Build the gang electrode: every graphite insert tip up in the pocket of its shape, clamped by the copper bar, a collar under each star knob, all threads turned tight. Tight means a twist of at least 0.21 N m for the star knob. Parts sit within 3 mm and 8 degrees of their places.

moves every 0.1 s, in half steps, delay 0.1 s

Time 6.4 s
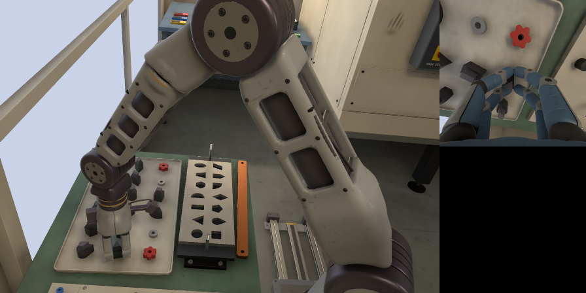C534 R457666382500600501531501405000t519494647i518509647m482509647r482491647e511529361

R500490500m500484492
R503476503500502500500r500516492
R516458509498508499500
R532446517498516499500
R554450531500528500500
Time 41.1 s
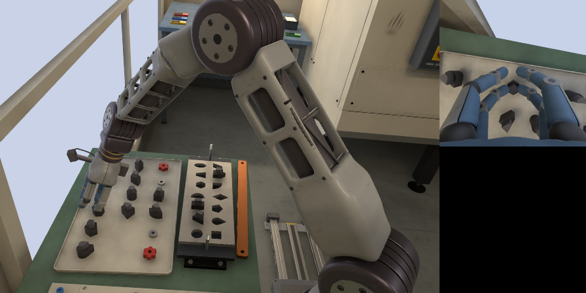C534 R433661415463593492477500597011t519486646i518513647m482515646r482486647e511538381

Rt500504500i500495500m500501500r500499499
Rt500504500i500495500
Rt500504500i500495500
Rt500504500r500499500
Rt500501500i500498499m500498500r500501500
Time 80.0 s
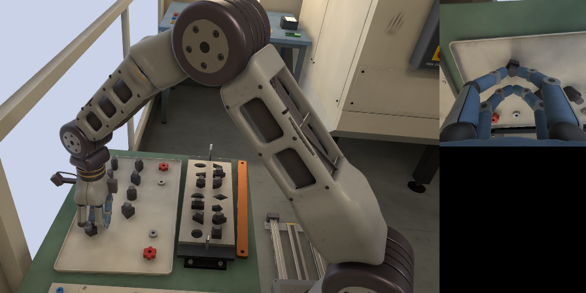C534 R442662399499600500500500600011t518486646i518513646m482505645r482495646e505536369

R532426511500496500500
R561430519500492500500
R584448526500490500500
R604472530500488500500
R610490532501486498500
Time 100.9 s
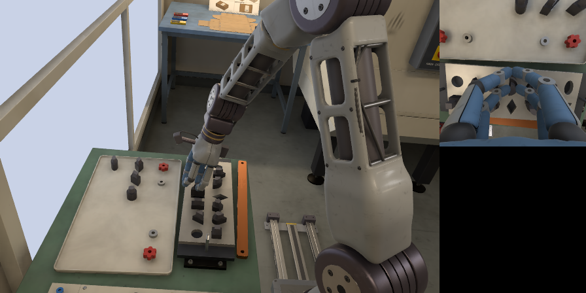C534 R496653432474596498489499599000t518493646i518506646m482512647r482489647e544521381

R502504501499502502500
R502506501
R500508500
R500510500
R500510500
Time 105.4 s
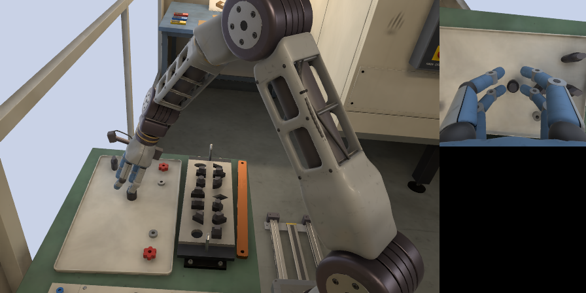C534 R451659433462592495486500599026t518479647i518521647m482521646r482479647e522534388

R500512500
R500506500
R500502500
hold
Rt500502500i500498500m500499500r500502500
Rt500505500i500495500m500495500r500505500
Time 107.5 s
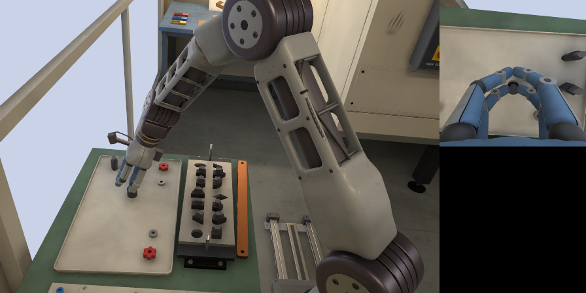C534 R452658432462592496487499599000t518494646i518507646m482515646r482486646e522534387

R560452453500482500500
R578472441498476499500
R587486434498474499500
R588494432498474499500
R591500431500474500500
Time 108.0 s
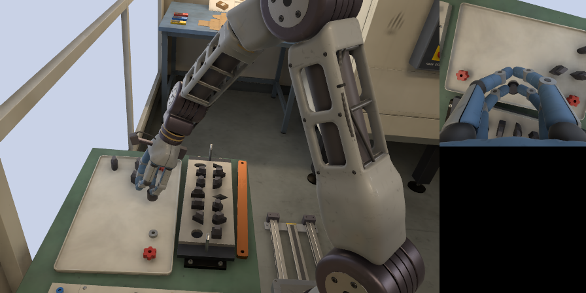C534 R467649420463592490471499596000t518494646i518507646m482515646r482486646e534523378

R591500431500474500500
R586500433499474497500
R579502439499476497500
R568506450498480499500
R555508460498484499500
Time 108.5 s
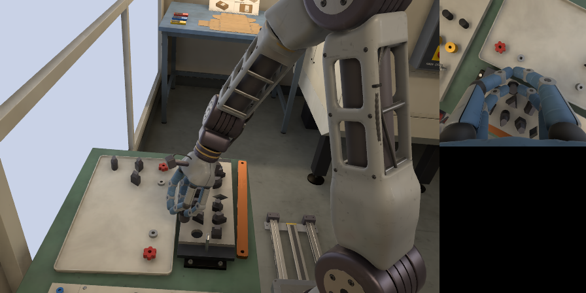C534 R492649401467592481449499586000t518494646i518507646m482515646r482486646e546516369

R535510473499488497500
R519510484
R507512494500498500500
R503510499
R500506500
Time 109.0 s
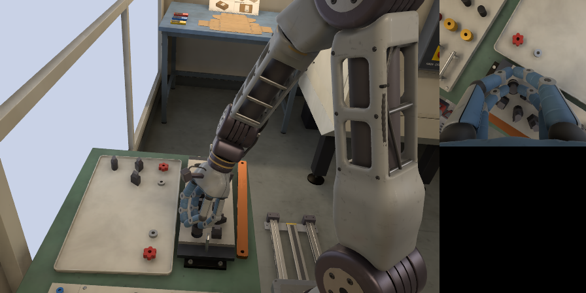C534 R499652396468592479443499582000t518494646i518507646m482515646r482486646e549514368

R500504500
hold
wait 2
R500502500
R500506500
R500508500
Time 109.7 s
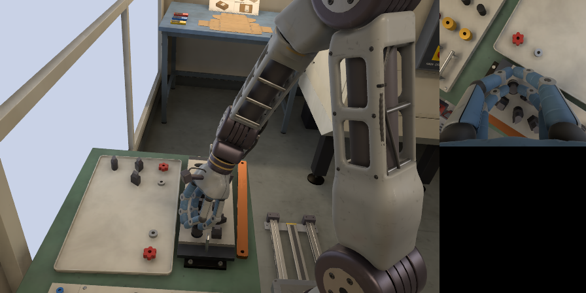C534 R499653396468592479443499582000t518494646i518507646m482515646r482486646e548515369

R500508500
R500508500
R500510500
R501510498
R501508498
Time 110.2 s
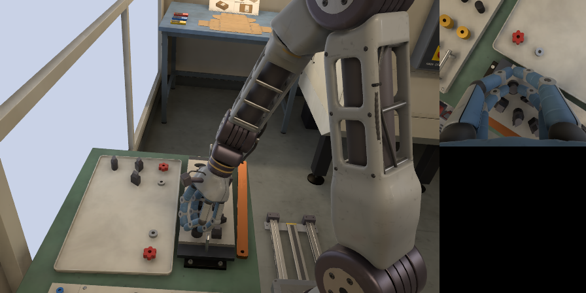C534 R499655396468592479443499582000t518494646i518507646m482515646r482486646e547516371

R500506500
hold
R500502500
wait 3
Rt500501499i500498499m500496499r500504499
Rt500495500i500504500m500500499r500500499
Rt500489500i500511500m500504500r500495500
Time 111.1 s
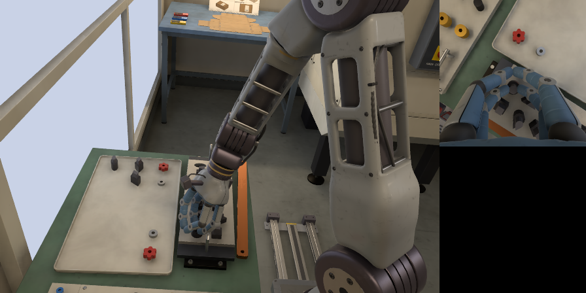C534 R499657396468592479443499582000t518494646i518507646m482515646r482486646e546516372

Rt500487501i500512501m500505500r500494500
Rr500494501
Rr500497501
Rr500499500
Ri500501500
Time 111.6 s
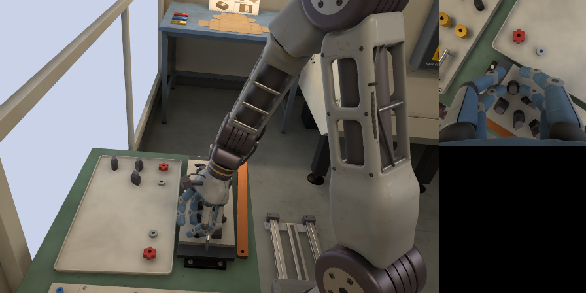C534 R499657396468592479443499582023t518480647i518519647m482520646r482480647e546516372

hold
R500498500
R497490501
R496480505
R485470515500494500500
R469464535499484502500
R449470555497476503500t500499500i500502500m500501500r500499500
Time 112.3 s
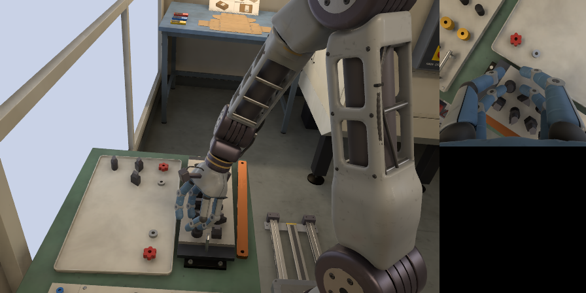C534 R497652398469592478440499580023t518480647i518520647m482520646r482480646e547515370

R436482571497470503500
R429492579497468503500i500501500
R428498581497466503500r500499500
R428500581497466503500
R425500582497466503500
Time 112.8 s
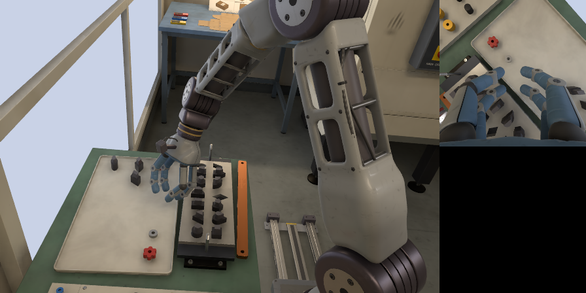C534 R482648415474591468422500563026t518479647i518521647m482521646r482479646e538523382

R425500582496466505500
R428502581496468505500
R431504578497468503500
R433510574497470501500
R441520565497474501500
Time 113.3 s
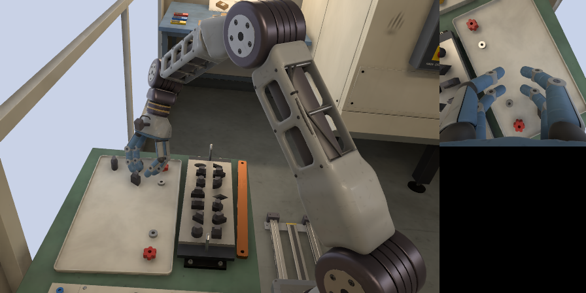C534 R462648437485589457406500534026t518479647i518521647m482521646r482479647e523542399

R456528549497480503500
R472532532499488502500
R487528516
R496518505502498501500
R500510500
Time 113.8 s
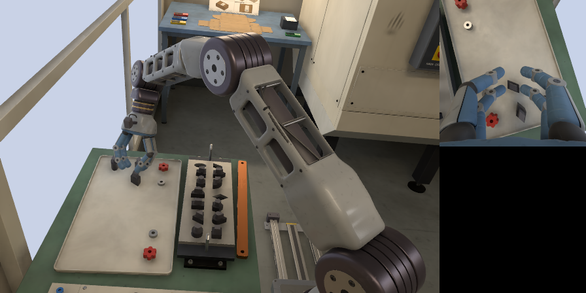C534 R453655447490588454402500522026t518479647i518521647m482521646r482479647e514560409

R498506499
hold
R500500500
hold
hold
R500506500
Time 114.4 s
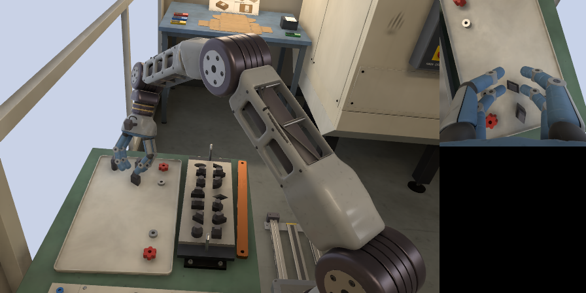C534 R453656447490589455402500521026t518479647i518521647m482521646r482479647e514561409

R500512500
R500518500497500501500
R500520500
R500518500
R500512500
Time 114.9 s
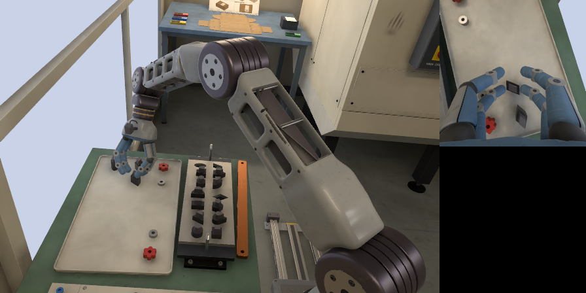C534 R453660447489588454402499521026t518479647i518521647m482521646r482479647e513563410

hold
hold
Rt500502500i500498500m500499500r500502500
Rt500506500i500495500m500496500r500505500
Ri500495500
Rt500506500i500495500m500496500r500505500
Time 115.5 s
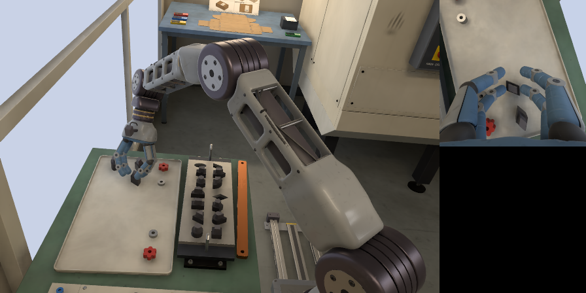C534 R453661447489588454402499521022t518481647i518519647m482520646r482480647e513563410

Rt500506500i500495500m500496500r500505500
Rt500506500i500495500m500496500r500505500
Rt500506500i500495500m500496500r500505500
Rt500506500i500495500m500501500r500500499
Rt500505500i500495500m500501500r500500499
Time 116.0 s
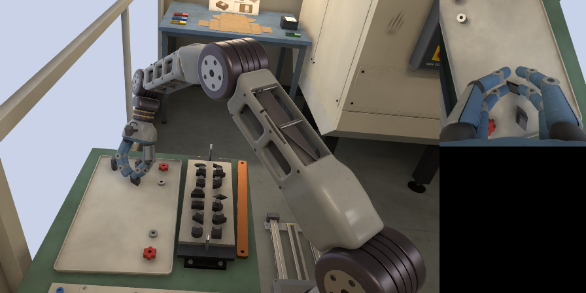C534 R453661447489588454402499521005t518491647i518512647m482515647r482486647e513563410

Ri500495500
Rm500499500
R501490498t500504498i500494497m500493498r500506498
R504476500t500509495i500489494m500487495r500512495
R516452504t500504498i500496497m500494498r500505498
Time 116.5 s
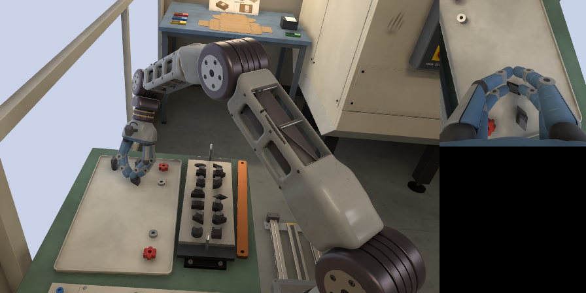C534 R453660446489588454402499521000t518495647i518508647m482516647r482486646e513563410

R530438510500498500500
R556440516500494500500r500504499
R579454524500490500500
R594474528500490500500
R601490528501490498500
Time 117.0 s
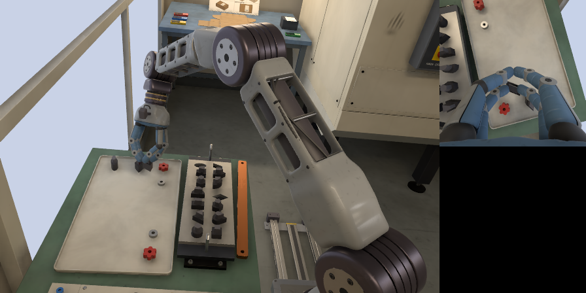C534 R464647450491588454402499518000t518496646i518508646m482515646r482486646e520554409

R603498529501488498500t500502498
R603498529500488500500
R603500529498488499500t500502499
R601502528498490499500
R594504528501490498500
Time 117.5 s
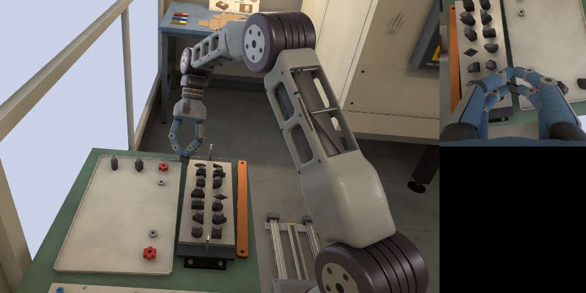C534 R491646457495588453400499508000t518495646i518508646m482515646r482486646e533549412

R587506525501490498500
R572512521501492498500
R556520516500494500500i500497499
R533520509500496500500
R516518504
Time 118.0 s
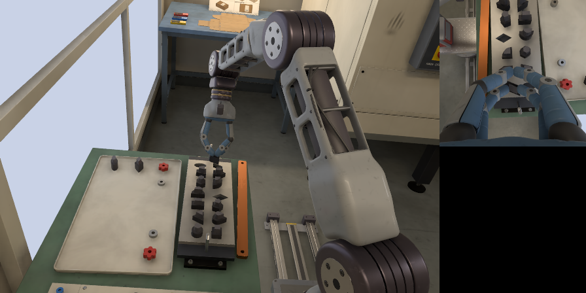C534 R512649464499588453400499501000t518495646i518508646m482515646r482486646e542549416

R506514502
R502510501
R500506500
R500504500
hold
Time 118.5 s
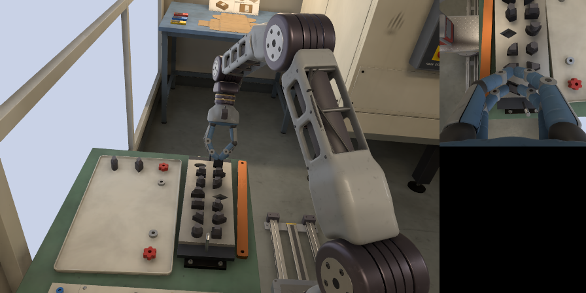C534 R514652464500588453400499500000t518495646i518508646m482515646r482486646e543550417

hold
hold
R500502500
R500506500501498498500
R500508500
R498508499500500500500
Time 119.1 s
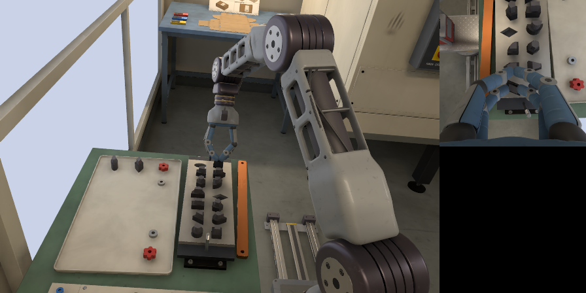C534 R514653464501588453400500499000t518495646i518508646m482515646r482486646e542550417

R500508500
R500510500
R500510500
R500510500
hold
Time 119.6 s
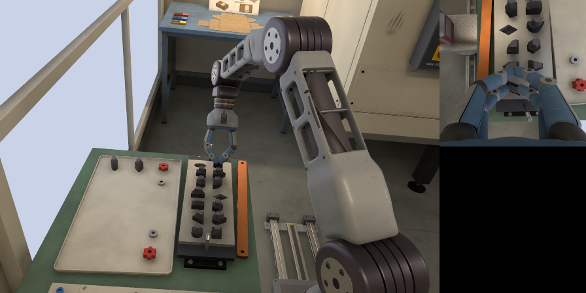C534 R514655464500588453400500499000t518495646i518508646m482515646r482486646e542551418

R500504500
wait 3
Rt500501499i500498499m500497499r500504499
Rt500494500i500504500m500500499r500500499
Rt500487500i500510500m500504500r500496500
Rt500485500i500512500m500505500r500494500
Rt500490501i500509501m500505501r500494501
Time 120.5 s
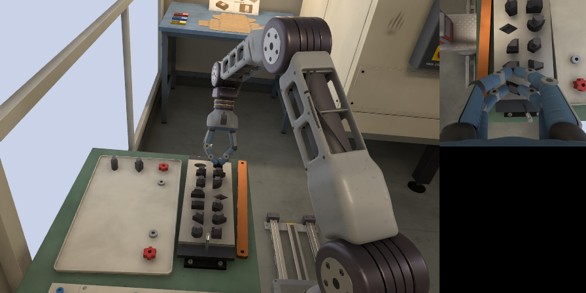C534 R514656464500588453400500499005t518490646i518511646m482516646r482485646e542552418

Rt500496500r500497500
Rm500501500r500499500
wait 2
R500498500
R500490500
R497478501
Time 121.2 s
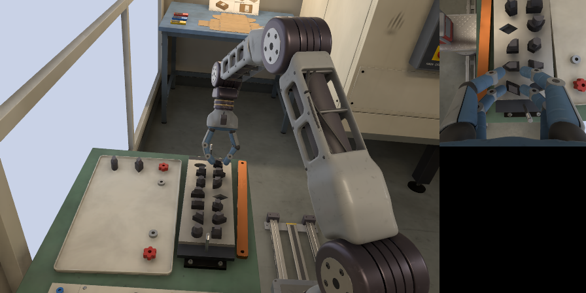C534 R514656464500588453400500499024t518480646i518520647m482520646r482480646e542552418

R478468500502504501500
R449462498503510499500
R421468498504516500500
R398484497504520500500
R387496497504524500500
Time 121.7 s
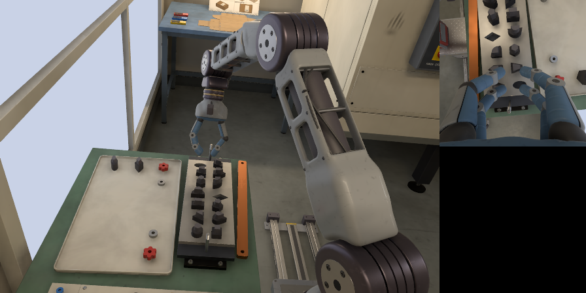C534 R502648464497589455400500508024t518480646i518520647m482520646r482480646e539550415

R382502497504524500500
R384500498506524500500
R384502498506524500500
R386502499506524500500
R389504498504524500500
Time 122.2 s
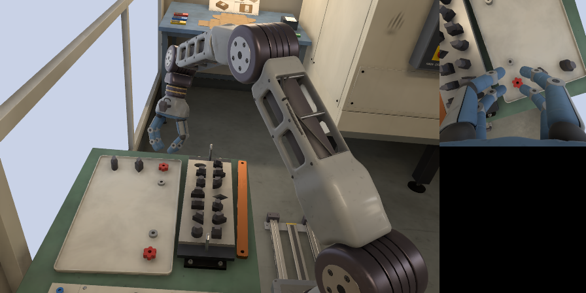C534 R471648463489592461404500529024t518480646i518520647m482520646r482480646e526555413

R404514497504520500500
R429530499504514500500
R457536500502508501500
R480532501502504501500
R496520500
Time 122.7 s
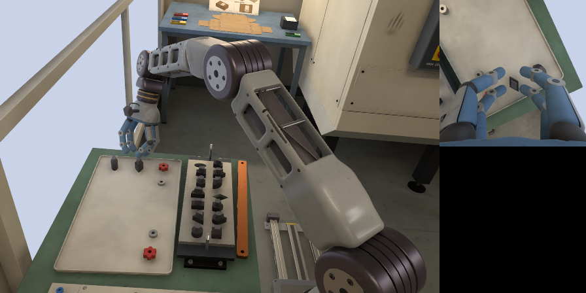C534 R452653463485593466409500541024t518480646i518520647m482520646r482480646e515565413

R500510500
R500504500
R500502500
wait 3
R500504500
R500512500
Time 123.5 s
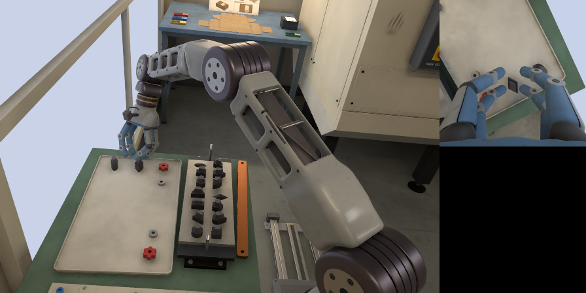C534 R452656463484593466409500541024t518480646i518520647m482520646r482480646e515566413

R500520500
R500522500498502499500
R500518500
R500512500t500501500i500498500m500499500r500501500
Rt500504500i500494500m500495500r500504500
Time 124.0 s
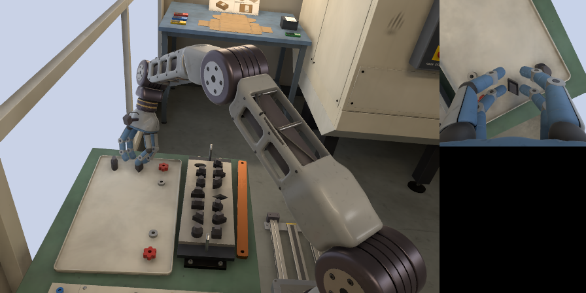C534 R452661463484593466409500542024t518480646i518520647m482520646r482480646e514568414

R500502500
Rt500504500i500494499m500495500r500504500
Rt500504500i500494499m500495500r500504500
Rt500504500i500495500m500495500r500504500
Rt500504500i500496500m500495500r500504500
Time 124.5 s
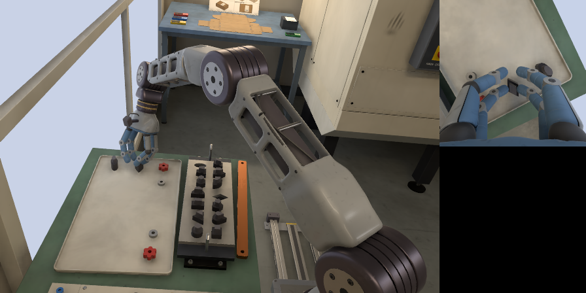C534 R452661463484593466409500542012t518485646i518513646m482514646r482485646e514568414

Rt500504500i500496500m500499500r500502500
Rt500504500i500495500m500500499r500499500
Rt500504500i500495500m500500499
Rt500504500i500496500
Rt500504500
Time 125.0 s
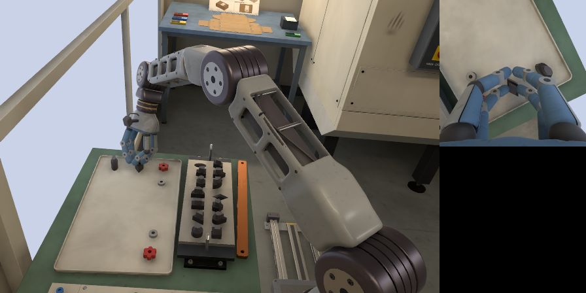C534 R452661463484593466409500542000t518491646i518507647m482513647r482485647e514568414

R500498500t500502499i500496498m500496499r500505498
R500488500t500502498i500494497m500495498r500506498
R503474499500498500500r500506498
R511450494502492501500t500503499i500494498m500494499r500506499
R525432486500484500500m500495499
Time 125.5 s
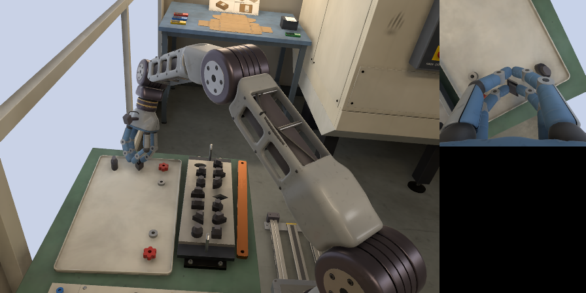C534 R452660463484593466409500542000t518492646i518505646m482512646r482486646e515567414

R552430474500468500500
R574446461500452500500r500506498
R591466453500442500500
R596486451498438499500
R600498450498436499500
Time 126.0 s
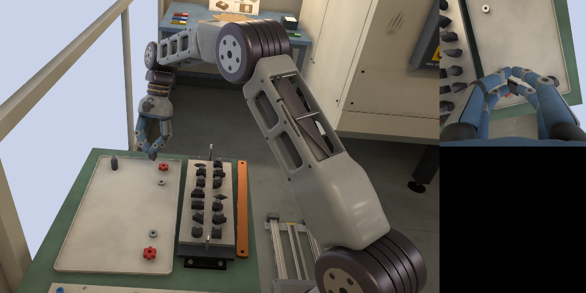C534 R467644455495593463401499511000t518492647i518505647m482512647r482487647e521551407

R600500450499434497500
R600500452501434498500
R600500452501436498500
R600500452501436498500i500495498
R597502453499436497500
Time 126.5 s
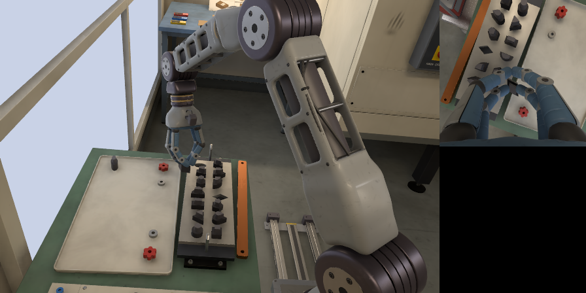C534 R494644443516593467411500455000t518492647i518505647m482512647r482487647e529537397

R591506457499440497500
R581514462500448500500
R562522469500458500500i500496498
R546530478501470498500
R524530488501482498500
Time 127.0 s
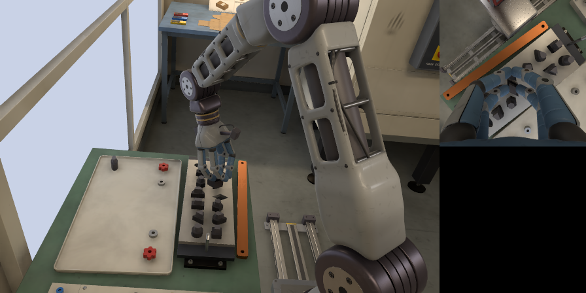C534 R515646433529593478440500420000t518492647i518505647m482512647r482487647e537527388

R510522496t500502499
R503514499
R500510500
R500506500
R500504500t500502498i500496498
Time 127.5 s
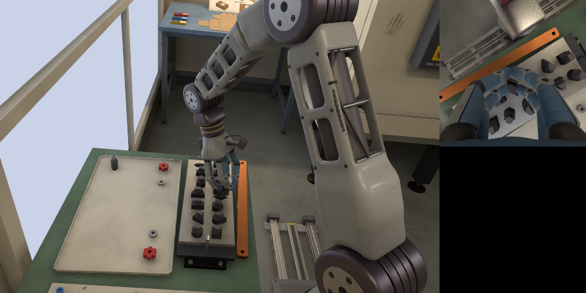C534 R519652431533593481450500414000t518492647i518505647m482512647r482487647e536527388

R500502500
hold
hold
Rt500503499
R498502499501500498500
R498506499
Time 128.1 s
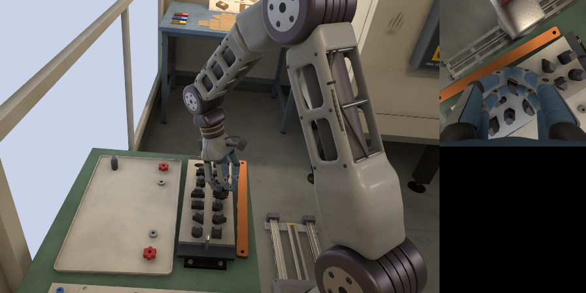C534 R519653431533593481449500414000t518492646i518505646m482512647r482487647e536527388

R500508500
R502508501
R500510500
R500512500
R500510500
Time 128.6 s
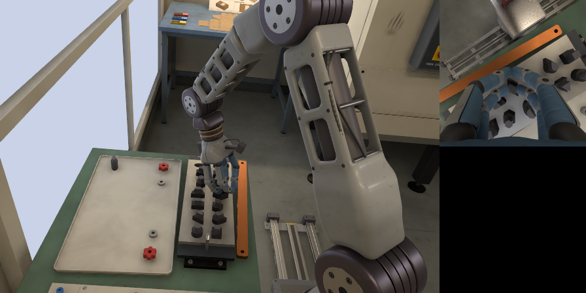C534 R519655431533592482449501414000t518492646i518505646m482512647r482487647e535528389

R500506500
R501504498t500502499
hold
R500500500
hold
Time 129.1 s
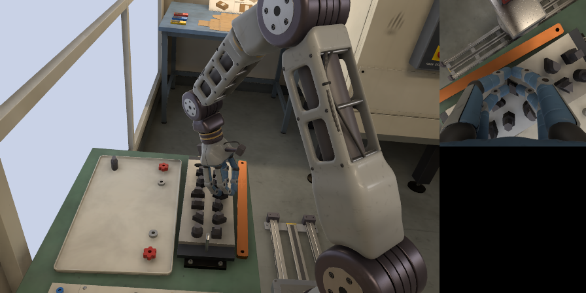C534 R519656431533592482449501414000t518492646i518505646m482512647r482487647e535529390

hold
Ri500497498
Rt500499499i500501499m500497498r500503498
Rt500493500i500510500m500502499r500498499
Rt500489501i500515501m500506500r500495500
Rm500506500r500495500
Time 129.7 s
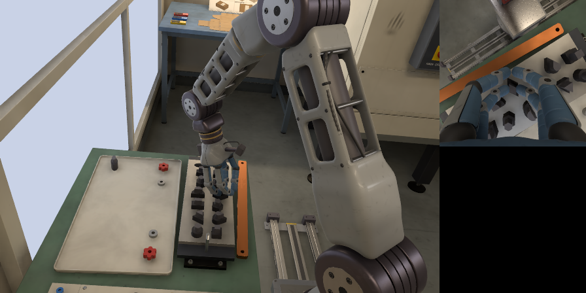C534 R519656431533592482449501414001t518490645i518507646m482513646r482486646e535529390

Ri500508501
hold
R500498500
R500494500
R497484501t500501500i500499500
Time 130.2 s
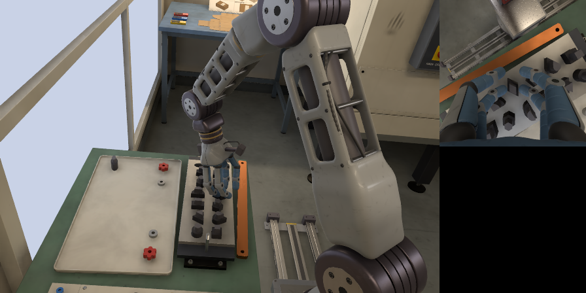C534 R519656431533592482449501414023t518480647i518519647m482519646r482481646e535529390

R490476504502502501500
R465476518503510503500
R436480530504518506500
R414488541505522509500
R404494545508526512500i500501500
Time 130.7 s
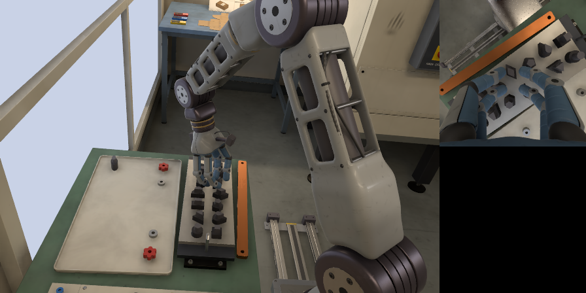C534 R512651434530594481444502417021t518481647i518518647m482519646r482481646e534529390

R399500547508528512500
R399500547509528510500
R399500547509528510500
R400498548511528511500
R400498548511528511500
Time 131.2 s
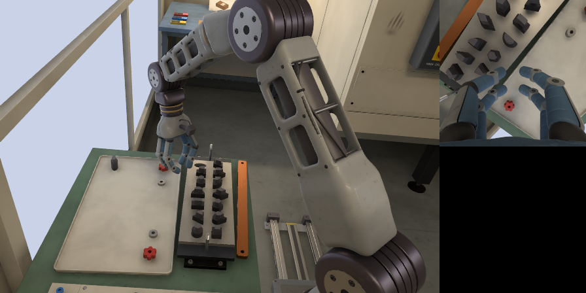C534 R483650448516597483424501435022t518481647i518519647m482519646r482481646e525538396

R399498545511526509500
R399498545511526509500
R399500545512528507500
R399500545514528508500
R400500543514526508500
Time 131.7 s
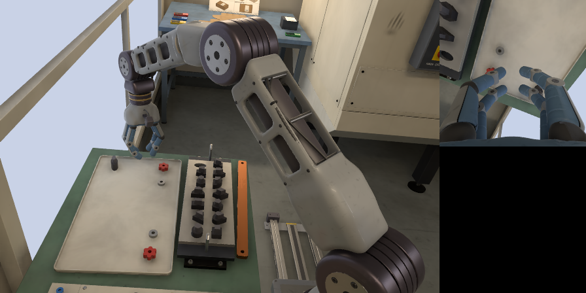C534 R456650460506599490410501456022t518481647i518519647m482519646r482481646e514551401

R403498542512526507500
R411504539511524505500
R434522529509518504500
R460540518507510503500
R484540508
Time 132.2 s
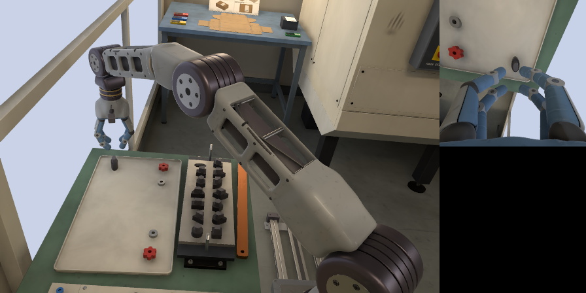C534 R435652469501600499403500475022t518481647i518519647m482519646r482481646e502570405

R495528502502502501500
R500516500
hold
hold
R500500500
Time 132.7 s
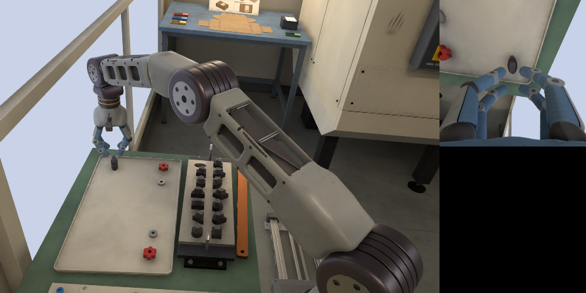C534 R433658470500600500403500476022t518481647i518519647m482519646r482481646e500575406

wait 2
R500506500
R500512500
R500520500
R500522500499500502500
R500520500
